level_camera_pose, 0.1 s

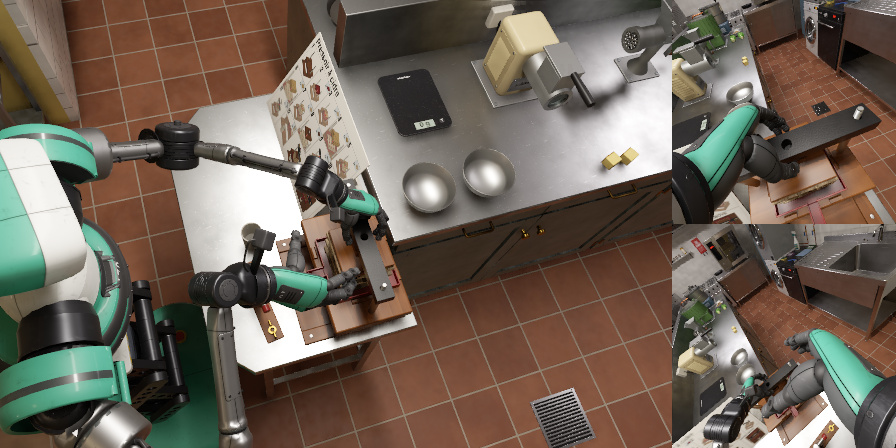R 59 888 352, 34 56 76, 84 18 -51, 96, tips 15 -12 123, 21 106 124, 4 106 125, -13 107 122, -28 104 102. L 166 1167 512, 11 92 -36, -95 0 -31, 52, tips 15 -13 125, 24 -80 126, 6 -80 126, -10 -42 57, -22 -41 52. Base. Camera 1424, 8 90 42, 100 -9 0
R515722338534556576584518449096t500500500i500500500m500500500r500500500l500500500 L541792378511592464405500469052t500500500i500500500m500500500r500500500l500500500 B500500500

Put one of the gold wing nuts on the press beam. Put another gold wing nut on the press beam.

L541792378511592464405500469053i499498500m500498500r500501506l501501505
